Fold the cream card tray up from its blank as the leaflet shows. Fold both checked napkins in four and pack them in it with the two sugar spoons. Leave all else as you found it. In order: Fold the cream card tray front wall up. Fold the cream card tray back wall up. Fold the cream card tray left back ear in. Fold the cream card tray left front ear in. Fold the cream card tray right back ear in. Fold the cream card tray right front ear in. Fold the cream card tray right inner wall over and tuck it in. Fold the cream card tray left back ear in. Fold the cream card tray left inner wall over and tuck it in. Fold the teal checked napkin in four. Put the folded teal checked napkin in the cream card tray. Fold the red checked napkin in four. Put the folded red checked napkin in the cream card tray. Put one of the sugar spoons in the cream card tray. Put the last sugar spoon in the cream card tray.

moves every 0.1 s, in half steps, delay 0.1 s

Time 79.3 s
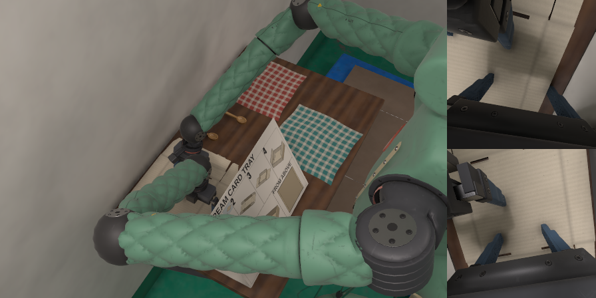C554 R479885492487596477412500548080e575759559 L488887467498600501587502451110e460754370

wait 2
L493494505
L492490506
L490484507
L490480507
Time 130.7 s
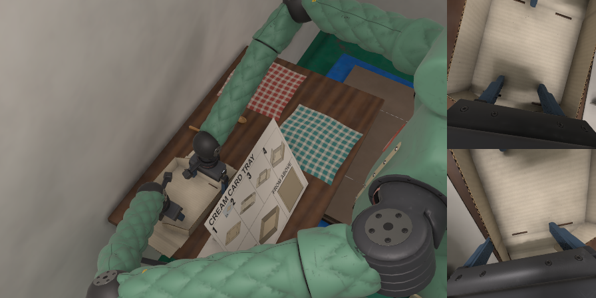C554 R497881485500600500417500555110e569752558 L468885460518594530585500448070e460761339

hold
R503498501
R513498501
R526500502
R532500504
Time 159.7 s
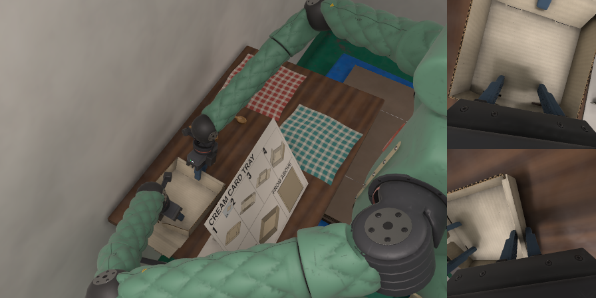C554 R489882493490598486555517582024e584764562 L467885460518594530585501448070e460761339

R503506501513500491500
R504506502515500490500
R503506501515500490500
R502506499515500490500e455498473
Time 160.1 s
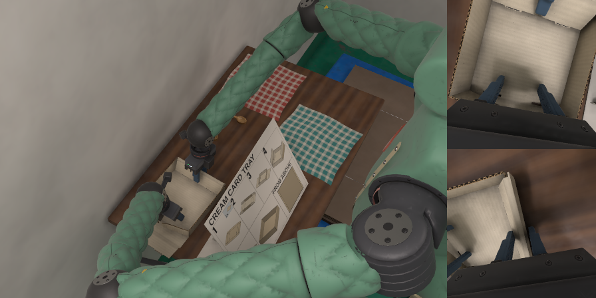C554 R489883492497600495556506583030e578764559 L467885460518594530585501448070e460761339

R500506500515500490500
R500504500513500491500
R503502501510500493500
R503502501509500496500
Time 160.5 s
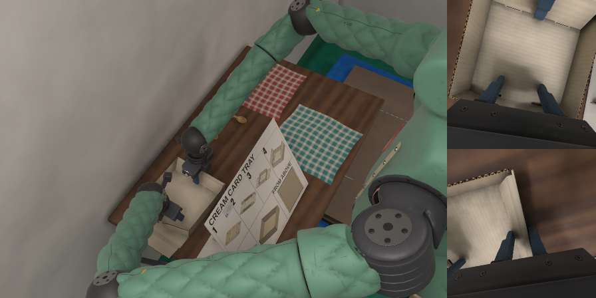C554 R489884492503600504556495583030e572763555 L467885460518594530585500448070e460761339

R503502501509500496500
R503504501510500493500
R502504499508500494500
R501502497505500497500
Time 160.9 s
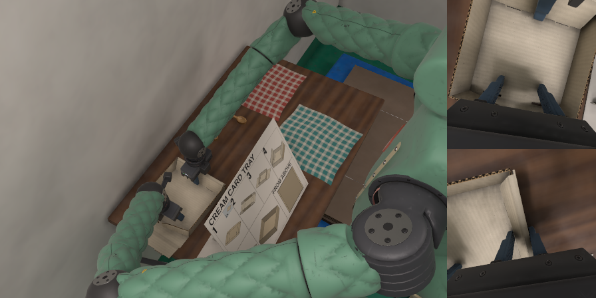C554 R489885492507599510556487582031e569763553 L467885460518594530585501448070e460761339

hold
hold
R502500499498500501492
R503500501497500502500
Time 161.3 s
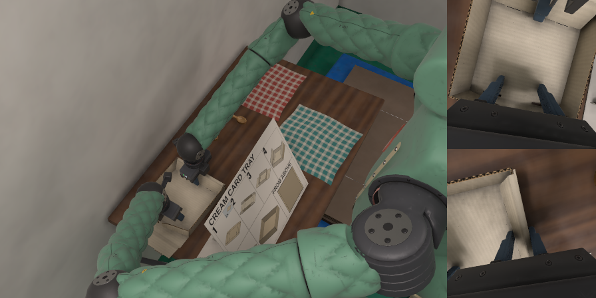C554 R489885492508599512555486582031e568763553 L467885460518594530585501448070e460761339

R503500501497500502500
R503498501497500502500
R503498501498500501492
R503498501498500501500
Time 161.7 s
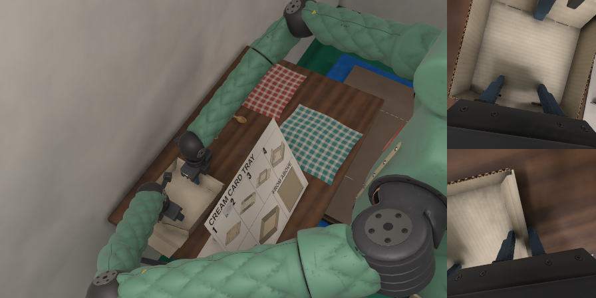C554 R489885492505600508556490582026e571763554 L467885460518594530585501448070e460761339

R503498501498500501492
R503498501498500501500
R502498499500500500492
R502498499
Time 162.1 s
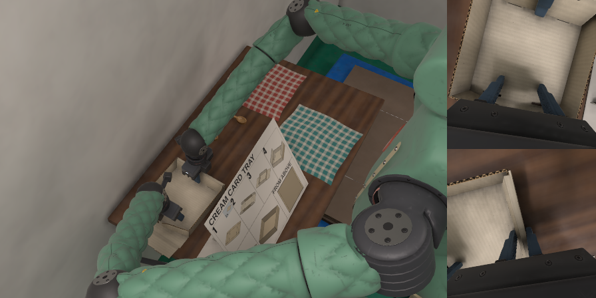C554 R489884493503600505556494583019e573763556 L467885459518594530585501448070e460761339

hold
R501498497503500498493
R501498497503500498493
hold
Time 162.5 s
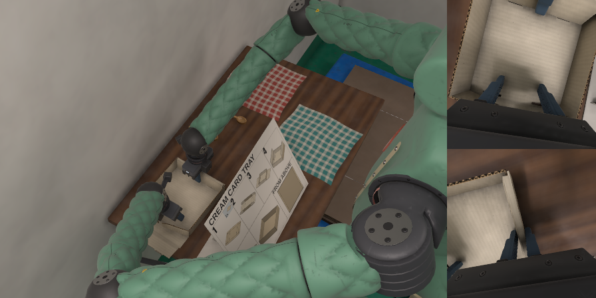C554 R489884493503600505556495583016e573763556 L467885459517594530585500448070e460761339

hold
R501498497502500499492
hold
R502500496502500499495
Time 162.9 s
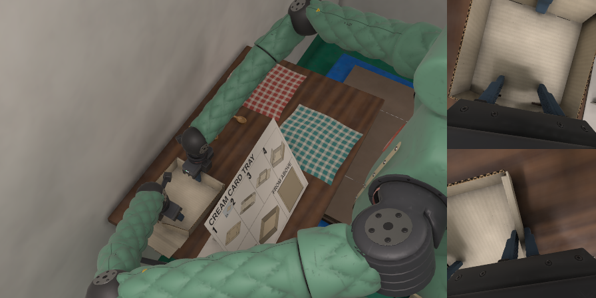C554 R489884493502600503556496583010e574763557 L467885459517594529585501448070e460761339

R501498494500500500495
R501498494500500500495
R502498496500500500500
R502498496498500501500
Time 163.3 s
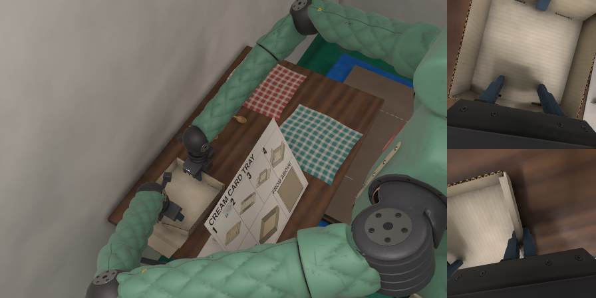C554 R489884493501600502556498583009e575763557 L467885459517594529585500448070e460761339

R501498497498500501500
hold
hold
hold
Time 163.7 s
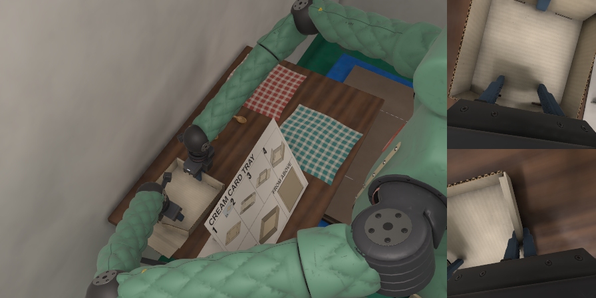C554 R489884493501600501556499583009e576763558 L467885459517594529585501448070e460761339

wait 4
R502498499500500500508
hold
hold
hold
R502500499
hold
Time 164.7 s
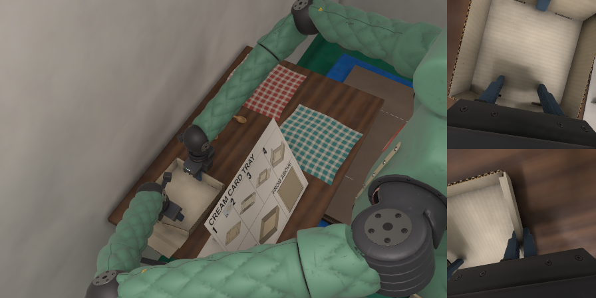C554 R489884493501600501556499583009e576763558 L467885459517594530585501448070e460761339

R502502499
R502504499
hold
R502506499500500500508
R502508499
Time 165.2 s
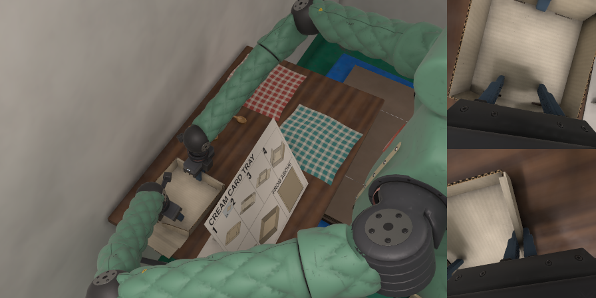C554 R489884493501600501556499583009e576764557 L467885459517594530585501448070e460761339

hold
hold
hold
hold
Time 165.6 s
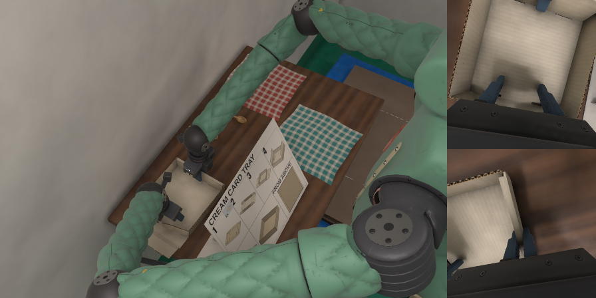C554 R489885493501600501556499583010e576764557 L467885459517594529585501448070e460761339

R503508498500500500509
hold
R502506499
R502504499
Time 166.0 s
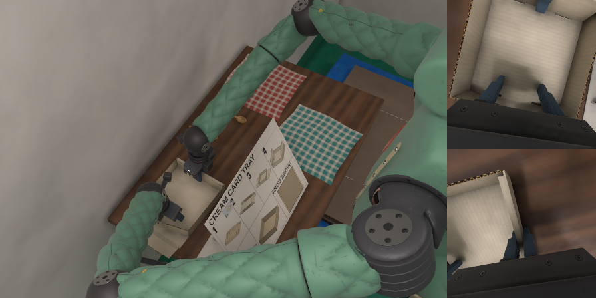C554 R489886493501600501556499583010e576764557 L467885459517594529585500448070e460761339

hold
hold
R502504499
hold
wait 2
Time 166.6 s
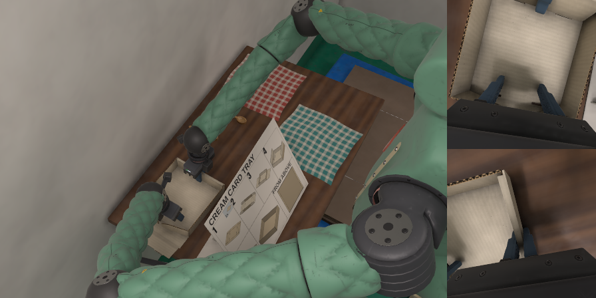C554 R489886493501600501556499583010e576765557 L467885459517594529585501448070e460761339

hold
R502500499500500500510e490500492
R502496499
R502494499498500501500
hold
R503494501
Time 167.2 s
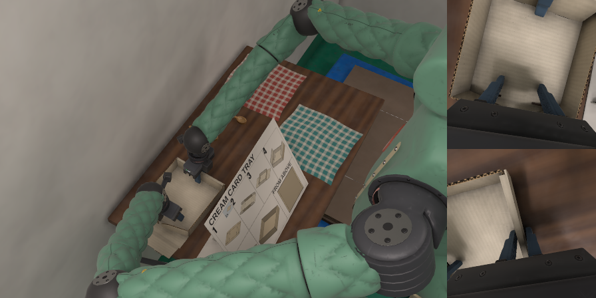C554 R489886493500600500556500583020e576764557 L467885459518594530585500448070e460761339

hold
hold
hold
hold
R503486501500500500504
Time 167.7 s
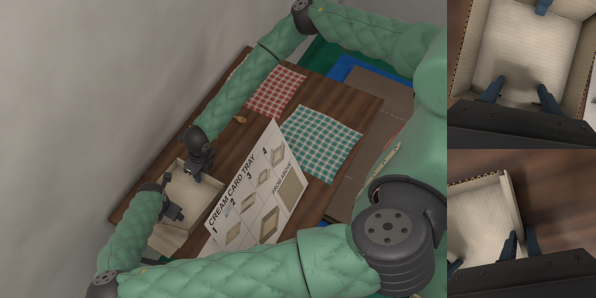C554 R489885493500600500556500583020e576763558 L467885459517594530585501448070e460761339

R503476501
R501470502
R502470499
R502468499
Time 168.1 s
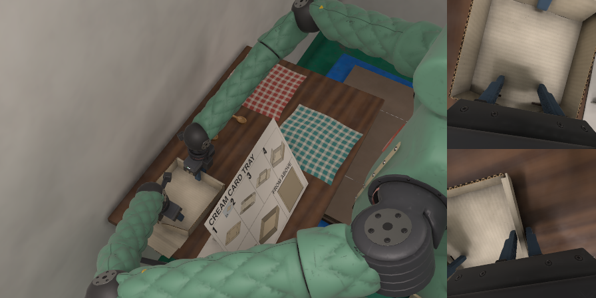C554 R489881493500600500556500583020e577761559 L467885459517594530585501448070e460761339

R502470499
R502470499e491484501
R503472501
R503482501
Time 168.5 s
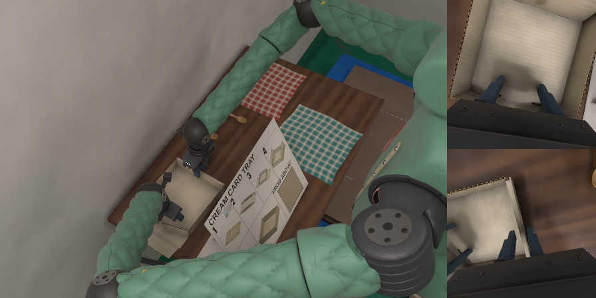C554 R489875493500600500556500583024e577757561 L467885459517594530585501448070e460761339

hold
R502496499
hold
R502498499500500500497
hold
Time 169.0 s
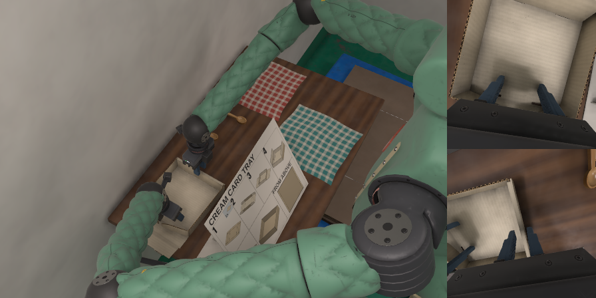C554 R489873493500600500556500583024e577757561 L467885459517594530585501448070e460761339

R502500499500500500497
hold
R502500499500500500497
R502502499
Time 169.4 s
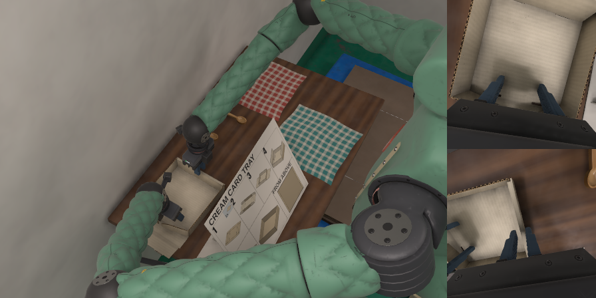C554 R489873493500600500556500583015e577757561 L467885459517594530585501448070e460761339

R502504499500500500497
R502506499
R500506500500500500497
R503506501
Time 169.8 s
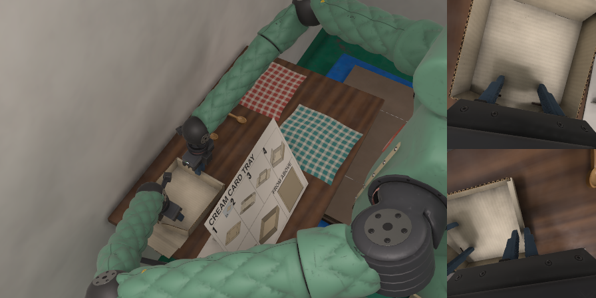C554 R489875493501600500556500583008e576758560 L467885459517594530585501448070e460761339

R503504501501500502497
R503506501
R502510499
hold
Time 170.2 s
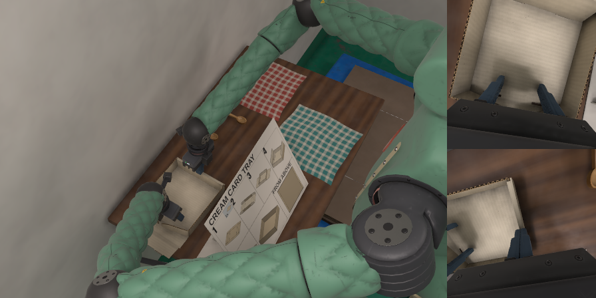C554 R489875493500600500556500583000e576758560 L467885459517594530585501448070e460761339

R503510501
hold
hold
R502498499500500500540 L506510501501500502540
